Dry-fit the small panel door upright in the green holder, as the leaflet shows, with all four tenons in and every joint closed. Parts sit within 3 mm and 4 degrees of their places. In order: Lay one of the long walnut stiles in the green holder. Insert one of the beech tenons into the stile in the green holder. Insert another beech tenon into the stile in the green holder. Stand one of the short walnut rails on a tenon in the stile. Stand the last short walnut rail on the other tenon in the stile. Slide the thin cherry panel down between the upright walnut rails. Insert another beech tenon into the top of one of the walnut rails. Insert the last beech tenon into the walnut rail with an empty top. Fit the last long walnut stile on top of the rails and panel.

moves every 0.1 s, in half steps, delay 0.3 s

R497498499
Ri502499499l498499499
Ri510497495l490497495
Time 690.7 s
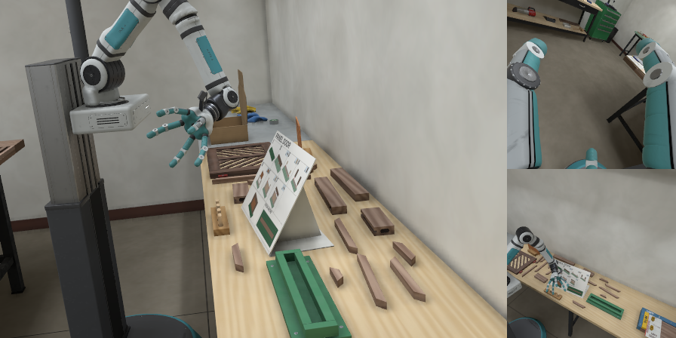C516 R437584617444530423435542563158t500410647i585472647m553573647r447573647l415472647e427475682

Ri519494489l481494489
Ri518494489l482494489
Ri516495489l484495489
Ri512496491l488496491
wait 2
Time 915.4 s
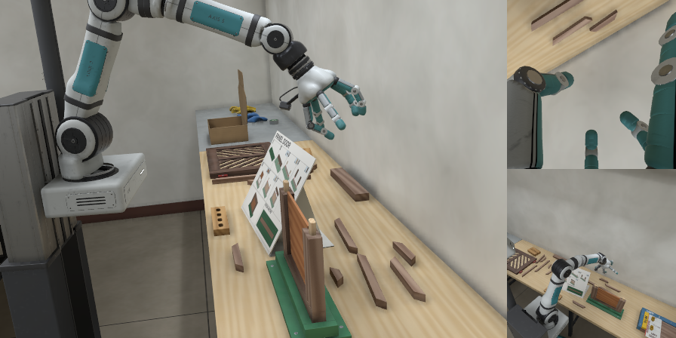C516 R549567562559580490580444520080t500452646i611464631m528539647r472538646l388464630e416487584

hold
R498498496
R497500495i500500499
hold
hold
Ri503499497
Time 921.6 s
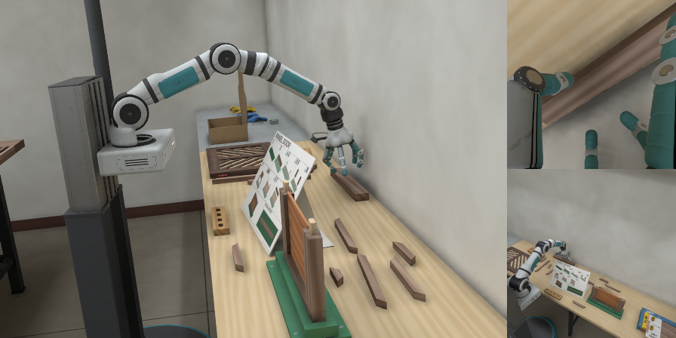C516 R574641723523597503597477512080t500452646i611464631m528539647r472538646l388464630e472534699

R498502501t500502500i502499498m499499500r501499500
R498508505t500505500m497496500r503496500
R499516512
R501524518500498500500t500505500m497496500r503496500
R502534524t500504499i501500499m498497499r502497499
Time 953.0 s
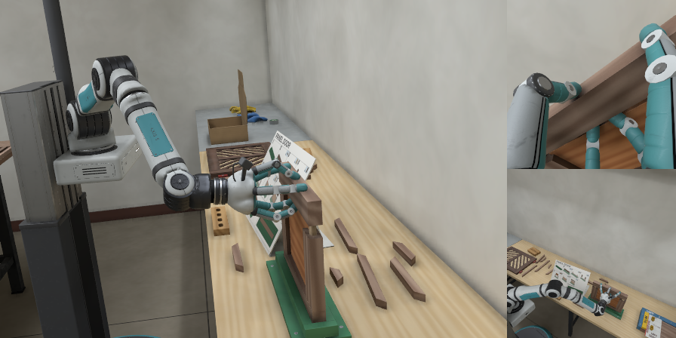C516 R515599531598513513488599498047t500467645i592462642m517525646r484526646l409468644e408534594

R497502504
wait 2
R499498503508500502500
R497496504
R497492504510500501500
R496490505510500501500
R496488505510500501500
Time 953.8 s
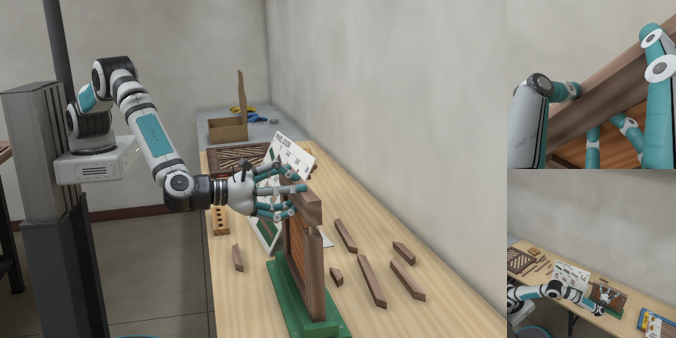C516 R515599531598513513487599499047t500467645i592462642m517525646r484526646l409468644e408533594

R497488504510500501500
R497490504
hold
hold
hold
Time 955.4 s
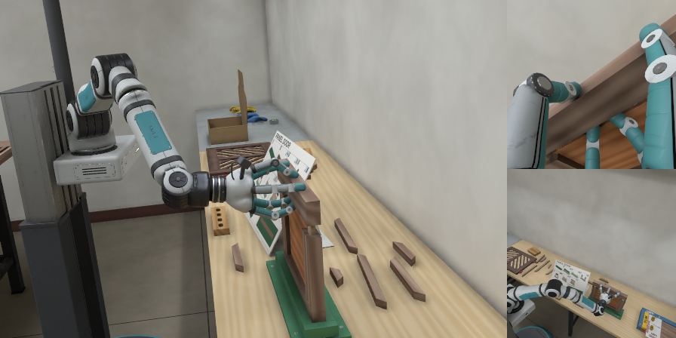C516 R514598532598513513487599501047t500467645i592462642m517525646r484526646l409467644e407532594

R499496503503500501500
Rt500539475r497466484
hold
hold
hold
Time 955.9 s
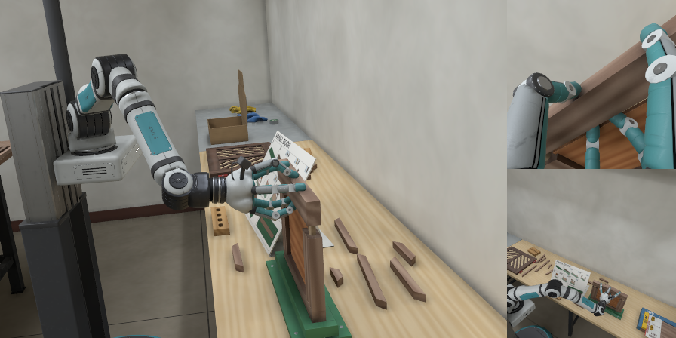C516 R514598532598512513487599501047t500467645i592462642m517525646r484526646l410467644e407532594

R497494504504502503500
hold
R498492501505502502500
R498490501
R498490501
R498490501503500501500
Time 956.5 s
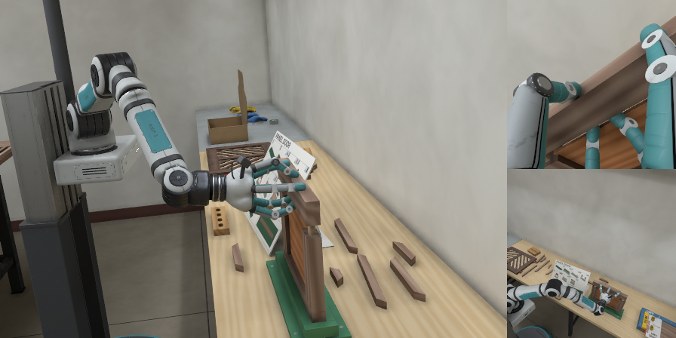C516 R514598532598514512486599502047t500467645i592462642m517525646r484526646l410467644e407531595

hold
hold
hold
hold
R497496499497500499500
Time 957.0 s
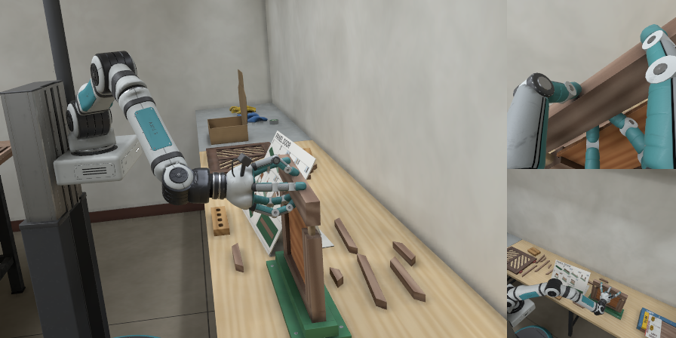C516 R514596531598514512485599503047t500467645i592463642m517526646r483526646l410466644e407530595

R497500499496500497500
R496502500496500497500
R496504502
R496504502497500499500
R498506501
R498506501
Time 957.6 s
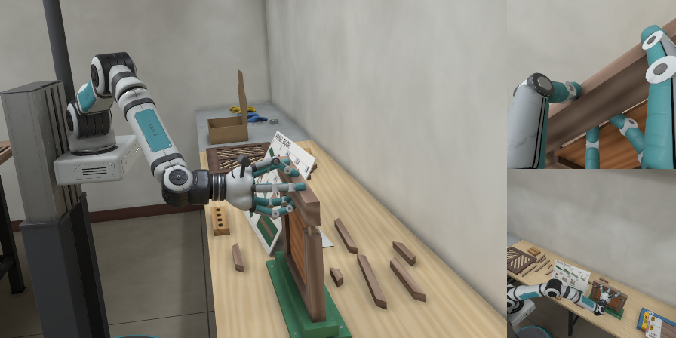C516 R514597531598513512486599501047t500467645i592464642m517526646r483526646l410466644e407531595

R496506502t500538476
R497504504
Rt500538475
hold
hold
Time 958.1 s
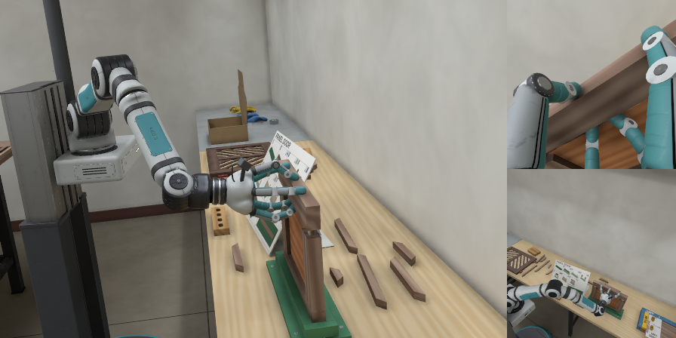C516 R514600531598513512486599500047t500467645i592465642m516526646r483526646l410465644e407533594

R496496502t500522490i498503501m497483493r502482493l501503501
Rt500500501i500499500m500499500r500499500l500500501
Rt500499500i501500500m501500500r499500500l500501500
Rt500499500i500501500r499500500l501500500
Rt500500499i500501500m502499500l499500499
Rt500499500m502500500r498499500l500501500
Rt500496500m504502500r496501500
hold
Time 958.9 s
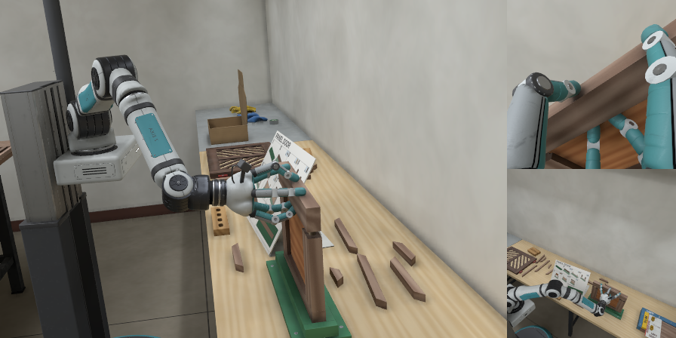C516 R514600531598513512487599500052t500465646i593464642m516528646r483529646l410465644e407533594

Rt500498500m504502500r496501500
R499496503t500501499m503501499r497501499
Rt500503499
R499494503t500502500m501499500r498499499l500499500
R496492502
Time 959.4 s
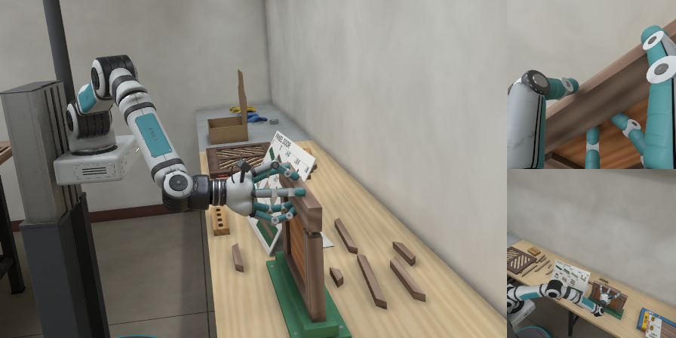C516 R514600531598513512487599500059t500461646i593464642m519531646r480531646l410466644e407533594

Rm500498500r499498500
R494494501
R491494500m499497500r500497500
R492498502r501496500
R495502503m498496500
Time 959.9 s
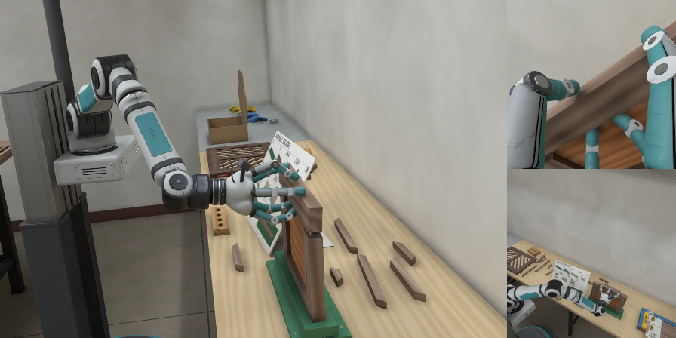C516 R514600531598513512486599500060t500463645i593465642m521532646r478533646l410465644e407532594

R496506502499498498500m498496499r501495499
R496508502r501496499
R498510501
R499510503r502498500
R497510504
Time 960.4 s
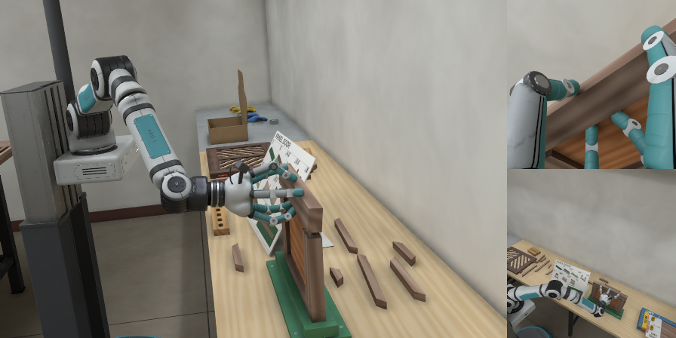C516 R513601531598513513487599500057t500463645i593465642m520530646r479530646l410465644e407534593

R497508504497500499500l500501500
R499506503
R499508503
R496510502r501499499
R496512502m500501500r500501500
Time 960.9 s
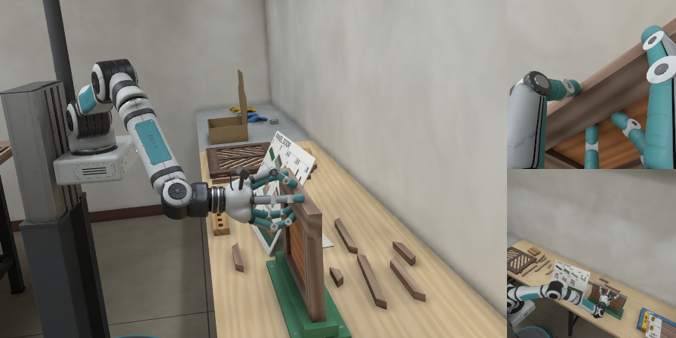C516 R513604531598512513488599499055t500463645i593464642m519529646r480529646l410465643e408536593

R499514503
R499514503t500502499i500503501r499502500l501504501
R499496503t500503499i500505501l501505502
Rt500505499i499505502
Rt500504499i499505502l501506502
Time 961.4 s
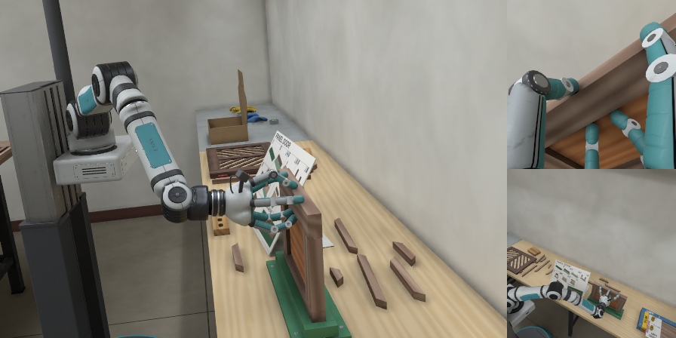C516 R513605531599512513488599498057t500461646i593461641m519529646r480529646l409461642e408537592

Rt500502499
Ri499504501l502505502
Rt500501500
R499498503500500500500
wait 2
Rt500499500m501500500
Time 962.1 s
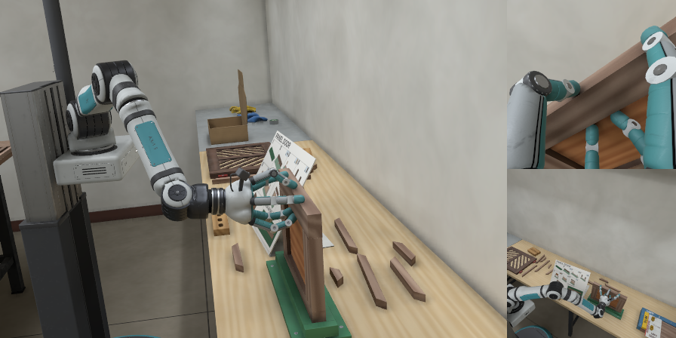C516 R513604531598512513488599499056t500464645i592465643m519530646r480530646l409466644e408536593

R499498503l503503501
Rl503502501
Ri500501500
R496498502
hold
R499498503l501501501
hold
Ri500500501
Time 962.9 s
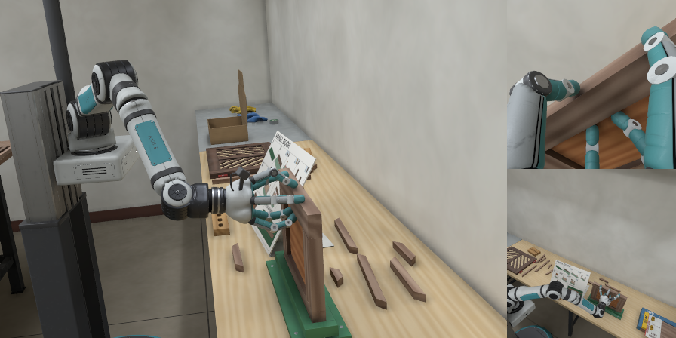C516 R513604531598512513488599499057t500464645i592466642m520530646r480531646l411466644e408536593

hold
Rm500499500l501501500
R496500502t500495501i505501498m504505501r496504501l492501496
R496504502t500491501i514500491m507507501r494507501l489501494
R497504504t500491501i516500489m507507500r494507501l479499487
Ri516500488l480500487
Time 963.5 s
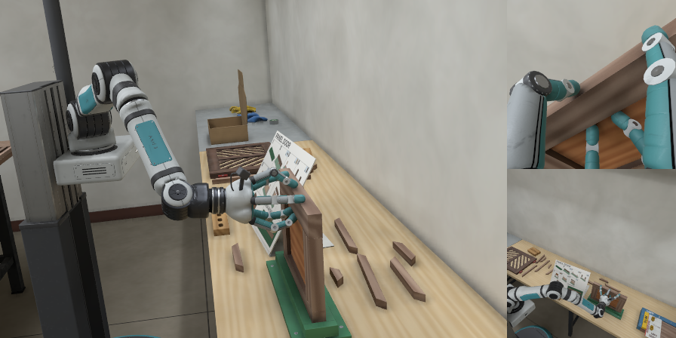C516 R513604531598512513488599499057t500464645i593465643m520530646r480531646l411466644e408536593

Ri513501490
Rt500498500i511500491m501501500r498501500l489499491
R496496502i502499498l498499498
R496494502i497499502l502499501
R489492501i497499503
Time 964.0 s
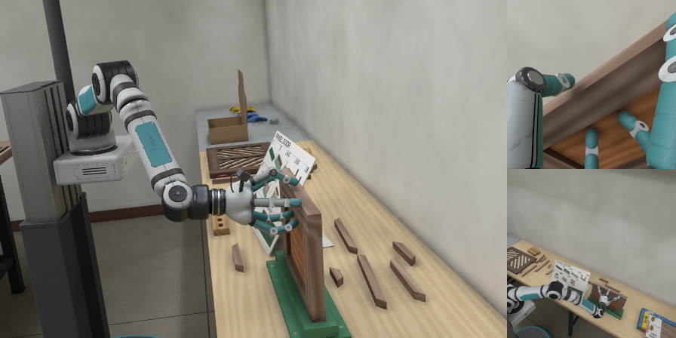C516 R513605531598512513488599499076t500454646i614465628m527538646r473538647l386465629e408536593

R481492499i499499500
R467490498l500499500
R455488497i503499497
R448486496i502499498
R445486496
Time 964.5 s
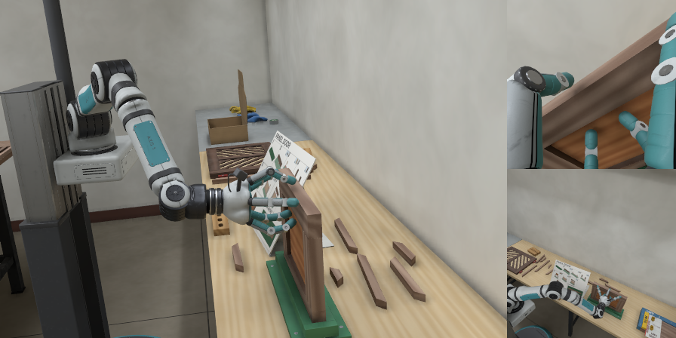C516 R510604531598512513488599499078t500453646i610464631m527538646r472538647l387464629e406534592

R448480496i504499496
R450474495
R457466496
R462466498
R475472500
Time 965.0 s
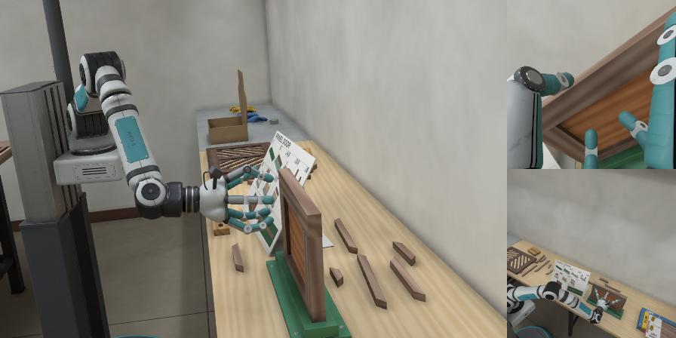C516 R497600529598512512488599499078t500453646i610464632m527538646r472538647l387463629e399528592

R484480500
R492490502
R496494502
hold
hold
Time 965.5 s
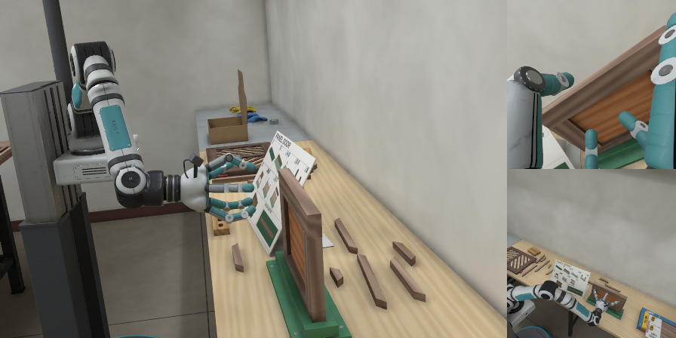C516 R489594528598512512488599499078t500453646i611464631m527538646r472538647l387463629e395523593

hold
hold
hold
hold
hold
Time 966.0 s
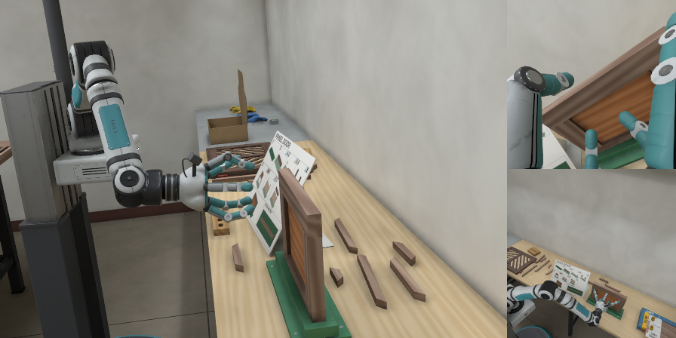C516 R489594528598512513488599499078t500453646i611464631m527538646r472538647l387463629e395523593

hold
hold
hold
hold
hold
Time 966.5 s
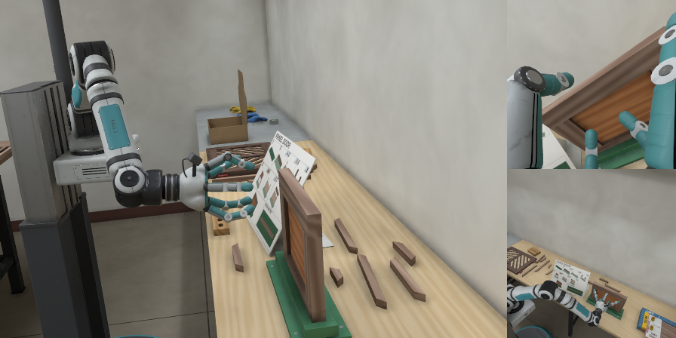C516 R489594528598512513488599499078t500453646i611464631m527538646r472538647l387463629e395523593

done
